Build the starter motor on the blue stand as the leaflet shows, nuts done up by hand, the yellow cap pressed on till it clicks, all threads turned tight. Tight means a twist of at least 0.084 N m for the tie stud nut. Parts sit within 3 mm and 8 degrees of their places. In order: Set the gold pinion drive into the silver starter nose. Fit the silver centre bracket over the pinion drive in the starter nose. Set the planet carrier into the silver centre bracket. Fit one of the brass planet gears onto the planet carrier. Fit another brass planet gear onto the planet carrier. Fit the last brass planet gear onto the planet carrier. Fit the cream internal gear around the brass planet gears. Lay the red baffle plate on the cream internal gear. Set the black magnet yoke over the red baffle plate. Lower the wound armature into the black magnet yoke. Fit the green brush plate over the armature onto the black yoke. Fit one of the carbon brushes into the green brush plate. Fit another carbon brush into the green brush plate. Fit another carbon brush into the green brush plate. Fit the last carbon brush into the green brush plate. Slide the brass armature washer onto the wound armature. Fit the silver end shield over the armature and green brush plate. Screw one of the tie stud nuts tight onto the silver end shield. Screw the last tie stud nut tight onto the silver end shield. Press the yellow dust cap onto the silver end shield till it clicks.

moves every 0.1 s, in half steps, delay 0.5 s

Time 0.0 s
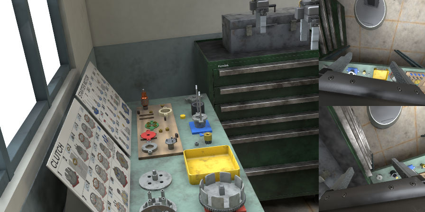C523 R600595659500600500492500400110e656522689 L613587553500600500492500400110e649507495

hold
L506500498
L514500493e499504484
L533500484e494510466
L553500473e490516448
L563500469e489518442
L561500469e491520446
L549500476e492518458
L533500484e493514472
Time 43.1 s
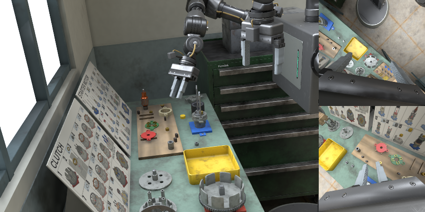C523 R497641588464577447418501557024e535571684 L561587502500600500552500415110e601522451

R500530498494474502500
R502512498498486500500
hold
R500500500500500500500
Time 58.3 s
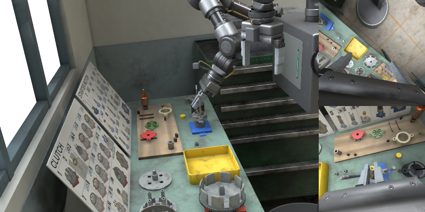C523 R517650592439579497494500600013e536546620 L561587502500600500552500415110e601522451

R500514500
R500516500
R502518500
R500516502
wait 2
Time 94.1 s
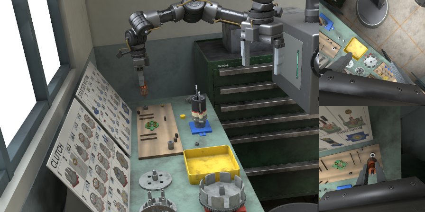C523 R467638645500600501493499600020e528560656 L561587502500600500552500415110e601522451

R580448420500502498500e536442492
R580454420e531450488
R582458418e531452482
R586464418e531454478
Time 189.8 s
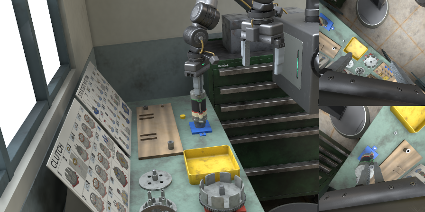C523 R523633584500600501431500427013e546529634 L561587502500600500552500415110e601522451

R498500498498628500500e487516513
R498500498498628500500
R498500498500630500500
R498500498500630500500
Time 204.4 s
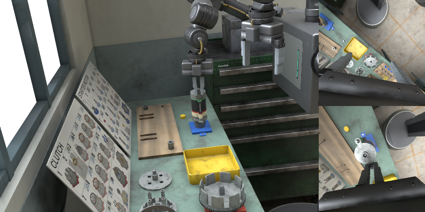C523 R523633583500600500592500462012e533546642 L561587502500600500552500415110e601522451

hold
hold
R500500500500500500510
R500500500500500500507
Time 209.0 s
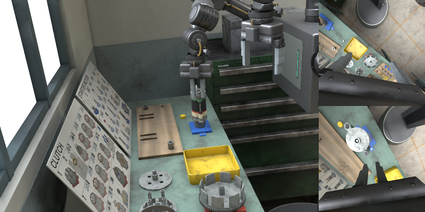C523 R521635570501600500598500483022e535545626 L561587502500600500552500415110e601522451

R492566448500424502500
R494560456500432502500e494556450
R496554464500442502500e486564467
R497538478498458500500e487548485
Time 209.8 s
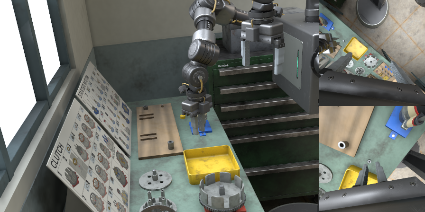C523 R518660548500600501565500576022e534562601 L561587502500600500552500415110e601522451

hold
hold
hold
hold
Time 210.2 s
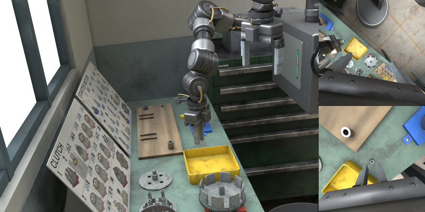C523 R517665546500600500552500586022e533566600 L561587502500600500552500415110e601522451

R502510500
R502520500
R502534500e492532498
R500542502e488542501
R500538502e488540503
R500524502
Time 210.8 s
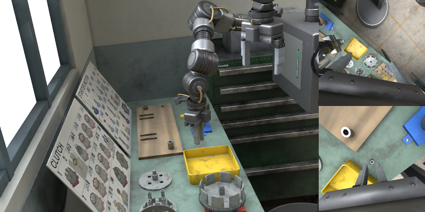C523 R517665546500600500552500586022e533566600 L561587502500600500552500415110e601522451

R500512500
hold
hold
R500498500500500500478
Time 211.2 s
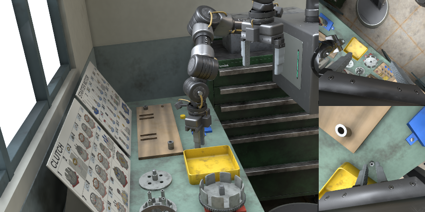C523 R518672546500600500552500586022e531573600 L561587502500600500552500415110e601522451

hold
hold
hold
hold
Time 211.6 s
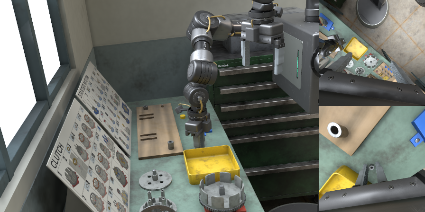C523 R518674546500600500552500586022e531574600 L561587502500600500552500415110e601522451

hold
R500484500
R500464502500494500500
R502436510500474500500
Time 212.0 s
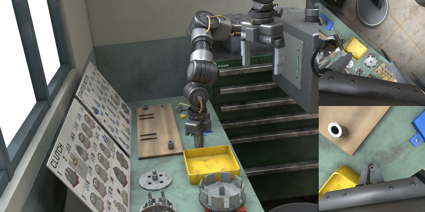C523 R518674546500600500552500586012e531574600 L561587502500600500552500415110e601522451

R503422520500450500500
R503420528500430500500
R504430532500420500500
R504438536500416500500
R504440540500414500500e524430533
R504444544500414500500
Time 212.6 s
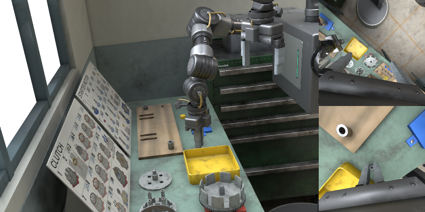C523 R518665547500600500542500591012e532565603 L561587502500600500552500415110e601522451

R504444546500414500500
R504448550500414500500
R505450552502414500500
R505452554502414500500
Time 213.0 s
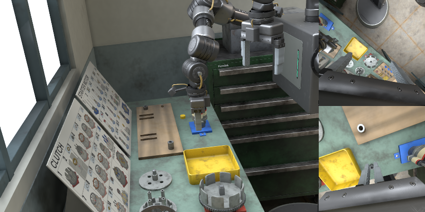C523 R518652554500600500489500599012e536552609 L561587502500600500552500415110e601522451

R505454554500414500500e532446541
R507456556500412498500
R507458558500414500500
R505462560500414500500
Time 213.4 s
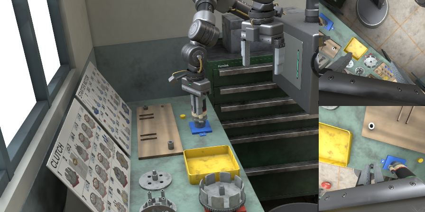C523 R519642562500600500441500581012e539542616 L561587502500600500552500415110e601522451

R505464562500414500500e521472555
R505468564502414500500e515482561
R507470564502414500500e511488564
R507476566502414500500e507494570
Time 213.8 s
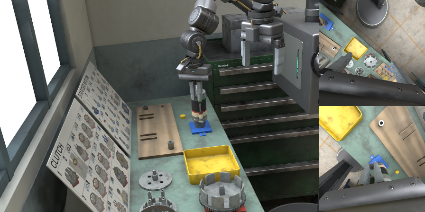C523 R520632574500600500404500527012e547529626 L561587502500600500552500415110e601522451

R507482566500414500500e509496568
R505498562500418498500e503506562
R505510554500426500500e497512552
R504518534502446500500e489514531
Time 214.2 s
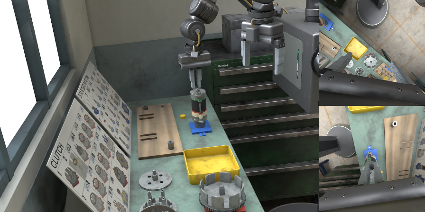C523 R521625586499600500405499469012e551525639 L561587502500600500552500415110e601522451

R501518516502466500500e492510510
R500512504502482500500e494506498
Re498502500
hold
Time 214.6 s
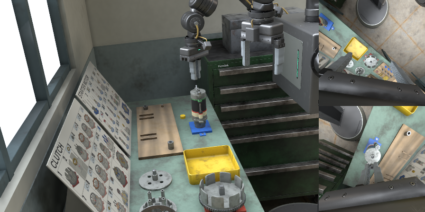C523 R522623599500600499437500423012e551525651 L561587502500600500552500415110e601522451

hold
hold
hold
hold
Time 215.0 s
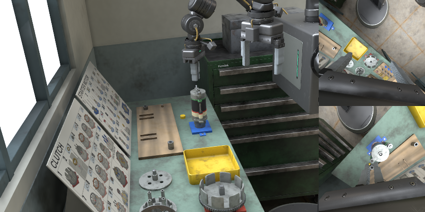C523 R522626602500600500455500411012e550527653 L561587502500600500552500415110e601522451

R500510500
R500520500
R500524500
R500518500
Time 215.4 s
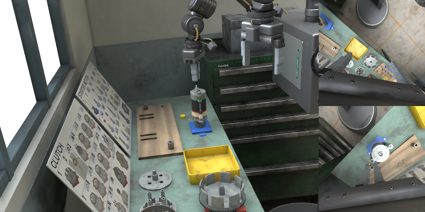C523 R522626602500600500455500411012e550527653 L561587502500600500552500415110e601522451

R500510500500492500500
R502506500500484500500
R502504500500472500500
R502504500500464500500
R500506500498460500500
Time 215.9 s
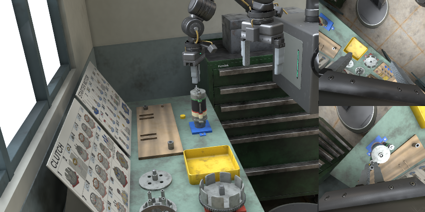C523 R522629602500600500455500411012e548529652 L561587502500600500552500415110e601522451

R500506500498462500500e504496496
R500504502500476500500
hold
R500498500500498500500
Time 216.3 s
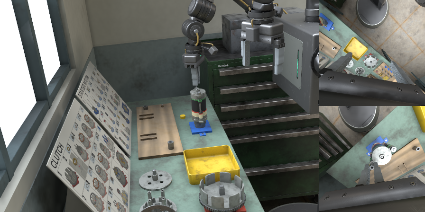C523 R522630602500600500467500406012e548529652 L561587502500600500552500415110e601522451

hold
hold
R500504500
R502506500
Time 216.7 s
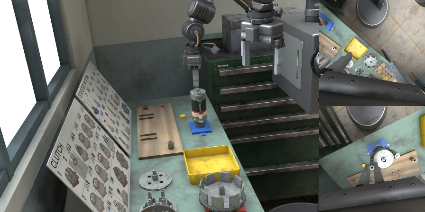C523 R522631602500600500488500401012e548529651 L561587502500600500552500415110e601522451

R502508500
R500506500500508500500
R500504500500548500500
R500502500500594500500
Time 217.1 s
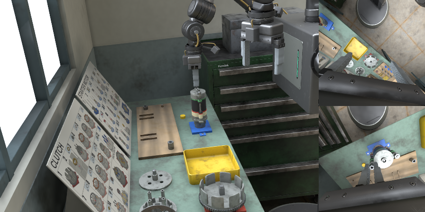C523 R522631602500600500488500401012e548529651 L561587502500600500552500415110e601522451

R500502500500620500500
R500502500500628500500e490512504
R500502500500630500500
R500502500500630500500
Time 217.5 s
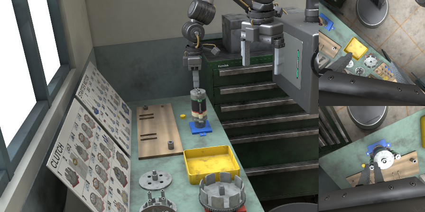C523 R522632602500600500484500401012e547530651 L561587502500600500552500415110e601522451

R500502500500628500500e490512506
R500502500500628498500
R500502500500628498500
R500502502500630500500e492512506
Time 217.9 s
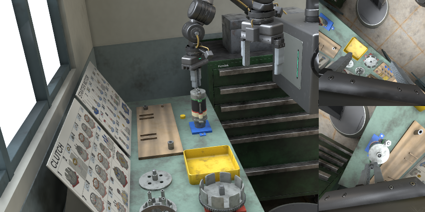C523 R522632602500600500418500443012e545532653 L561587502500600500552500415110e601522451

R500502502500630500500
R500502502500630500500
R500502502500630500500e490514508
R500502502500628500500
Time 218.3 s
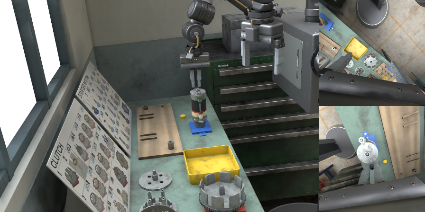C523 R522632602500600500403500526012e543535655 L561587502500600500552500415110e601522451

R502502502500630500500e492512506
R502502502500628500500
R502502502500628498500e494512508
R502502502500628498500
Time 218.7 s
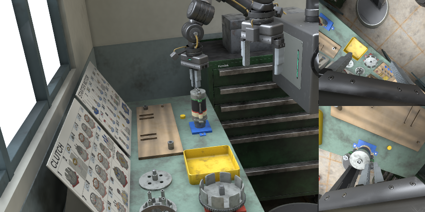C523 R522632602500600500458500591012e542537656 L561587502500600500552500415110e601522451

R502502500500628500500
R502502500500628500500e492512506
R502502500500628500500
R502504500500628500500
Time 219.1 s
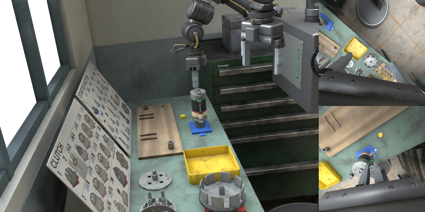C523 R522632602500600500542500591012e540539658 L561587502500600500552500415110e601522451

R502502500500628500500e494512506
R502502500498628500500
R502502500500628500500e494508504
R502502500500620500500
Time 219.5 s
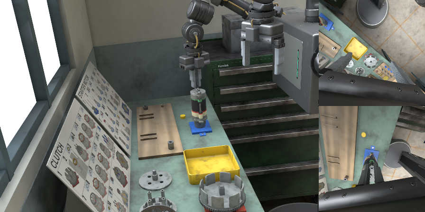C523 R522632602500600500597500525012e539542659 L561587502500600500552500415110e601522451

R502502500500580498500
hold
hold
R502502500500500500500
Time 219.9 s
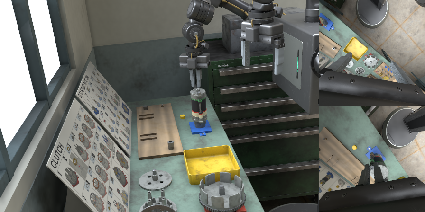C523 R522633602499600500582500442012e538544660 L561587502500600500552500415110e601522451

hold
hold
R500502500500498500510
R500502500500498500507
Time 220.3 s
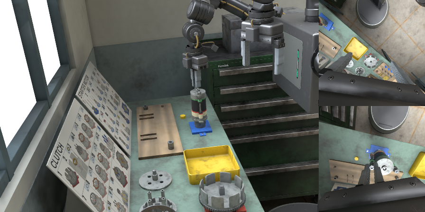C523 R522633602500600500547500412012e537545660 L561587502500600500552500415110e601522451

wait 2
R500500500500474500500
R502500500500428500500e506490498
R502500500500390500500
R500498500500374500500
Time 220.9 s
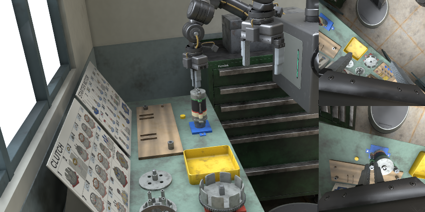C523 R522633602500600500547500412022e537545660 L561587502500600500552500415110e601522451

R500498500500372500500e508488496
R500500500500372500500
R500500500500372500500e508484494
R500500500500372500500
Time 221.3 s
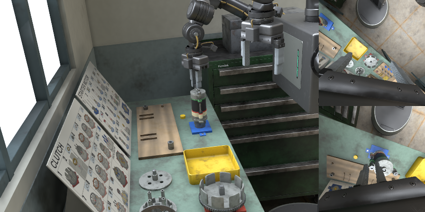C523 R522633602500600500571500430019e538544659 L561587502500600500552500415110e601522451

R500498500500372500500
R500500500500372500500e508488496
R500498500498372500500
R500500500498372500500
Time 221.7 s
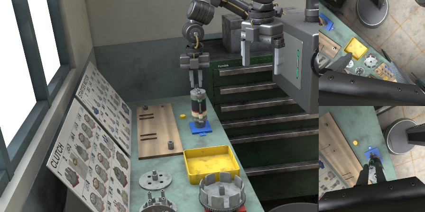C523 R522633602500600500600500509019e539542659 L561587502500600500552500415110e601522451

R500500500500372502500e510486494
R500500500500370502500
R500498500500370502500
R500498500500372500500e508486494
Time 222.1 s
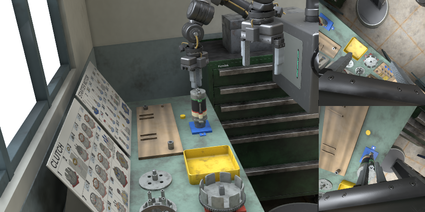C523 R522633602500600500557500582019e540539657 L561587502500600500552500415110e601522451

R500500500500372500500
R500500500500372500500
R500500500500372500500e510486494
R498498500500372500500
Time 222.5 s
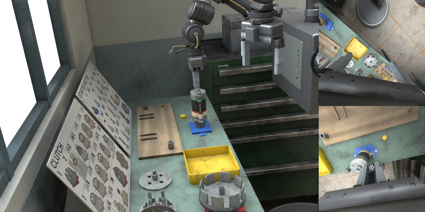C523 R522633602500600500473500596019e542537656 L561587502500600500552500415110e601522451

R500498500500372500500
R500500500500370500500e510488494
R500500500500372500500
R500500500500372500500
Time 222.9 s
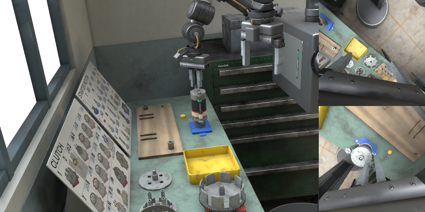C523 R522633602500600500414500552019e543535655 L561587502500600500552500415110e601522451

R500498500500398500489e508488494
R500500500500444500500
R500500500
hold
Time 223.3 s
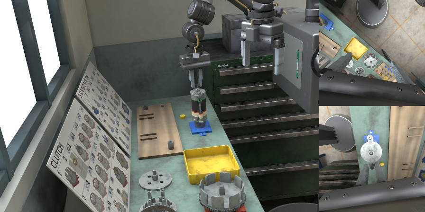C523 R522633602500600500410500457019e545532653 L561587502500600500552500415110e601522451

R500500500500526500500
R500500500500572500495
R500500500500610500500e492510508
R500500500498626500500
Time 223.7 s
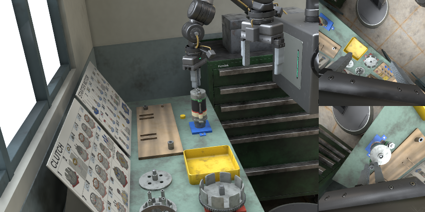C523 R522632602500600500447500415013e546531652 L561587502500600500552500415110e601522451

R500500500498628500500e492510510
R500500500500628500500
R500500500500628500500
R500500500500628500500e492512508
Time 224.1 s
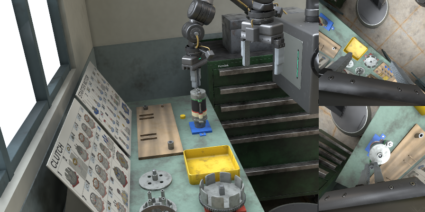C523 R522632602500600500424500435013e545532653 L561587502500600500552500415110e601522451

R500500500500628500500
R500500500500630500500
R500500500500628500500e492512508
R500500500500628500500
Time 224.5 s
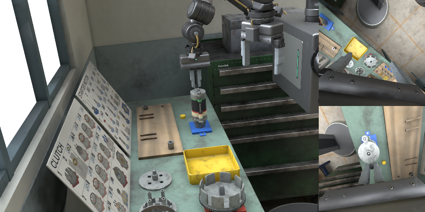C523 R522632602500600500401500516013e543534655 L561587502500600500552500415110e601522451

R500500500500628500500e494508506
R500500500500628500500
R500500500500628500500
R500500500500630500500e494512506
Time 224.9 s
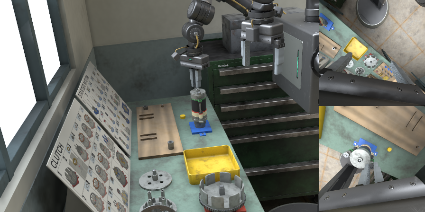C523 R522633602500600500439500580013e542536656 L561587502500600500552500415110e601522451

R500500500500630500500
R500500500500630500500e494510506
R500500500500628500500
R500500500500628500500e494510506
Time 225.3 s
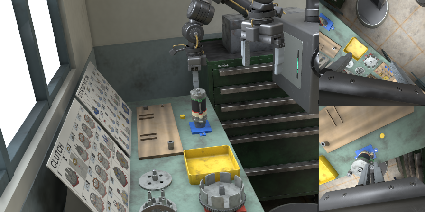C523 R522633602500600500532500595013e540539657 L561587502500600500552500415110e601522451

R500500500500628500500
R500500500500628500500e494510504
R500500500500628500500
R500500500500628500500e494508504
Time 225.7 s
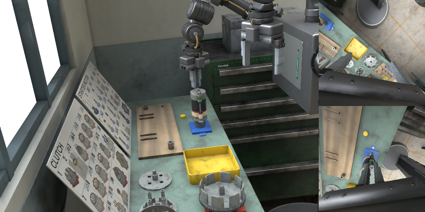C523 R522633602500600500593500536013e539542658 L561587502500600500552500415110e601522451

R500500500500602500500
R500500500500556500500
hold
hold
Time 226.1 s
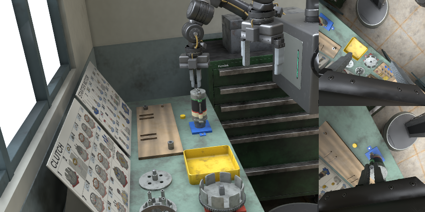C523 R522633602500600500588500452013e537544659 L561587502500600500552500415110e601522451

hold
R500500500500500500510
R500500500500500500507
hold
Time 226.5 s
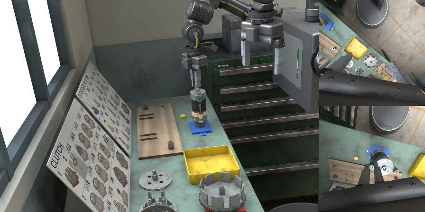C523 R522633602500600500547500412013e537545659 L561587502500600500552500415110e601522451

hold
R500500500500474500500
R500500500500428500500
R500500500500390500500e508488498
